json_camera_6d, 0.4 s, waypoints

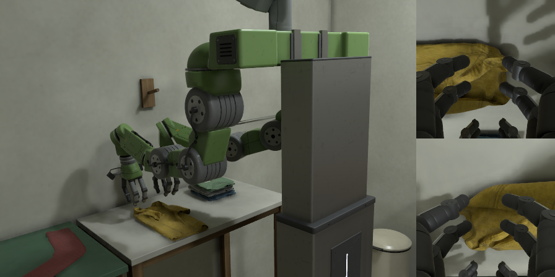R -172 212 1562, -3 99 13, 65 12 -75, 37, tips 19 -26 146, 18 27 146, -18 26 146, -18 -26 146. L -275 231 1476, 14 95 27, -59 -14 80, 37, tips 19 27 147, 18 -27 146, -18 -26 146, -18 26 146. Base. Camera 579, -4 -98 -20
{"right": {"position": [-0.172, 0.212, 1.562], "rotation": [0.759, -0.061, 0.648, 0.650, 0.120, -0.750], "gripper": 0.037, "thumb": [0.019, -0.026, 0.146], "index": [0.018, 0.027, 0.146], "middle": [-0.018, 0.026, 0.146], "ring": [-0.018, -0.026, 0.146]}, "left": {"position": [-0.275, 0.231, 1.476], "rotation": [-0.798, 0.267, -0.541, -0.587, -0.139, 0.798], "gripper": 0.037, "thumb": [0.019, 0.027, 0.147], "index": [0.018, -0.027, 0.146], "middle": [-0.018, -0.026, 0.146], "ring": [-0.018, 0.026, 0.146]}, "base": [0.000, 0.000, 0.000]}

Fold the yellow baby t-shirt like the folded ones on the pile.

{"right": {"position": [-0.077, 0.161, 1.538], "rotation": [0.771, -0.108, 0.628, 0.637, 0.119, -0.761], "gripper": 0.037, "thumb": [0.019, -0.027, 0.146], "index": [0.018, 0.027, 0.146], "middle": [-0.018, 0.027, 0.146], "ring": [-0.018, -0.026, 0.146]}, "left": {"position": [-0.292, 0.201, 1.377], "rotation": [-0.804, 0.250, -0.539, -0.580, -0.129, 0.804], "gripper": 0.037, "thumb": [0.019, 0.027, 0.146], "index": [0.018, -0.027, 0.146], "middle": [-0.018, -0.026, 0.146], "ring": [-0.018, 0.026, 0.146]}, "base": [0.000, 0.000, 0.000]}
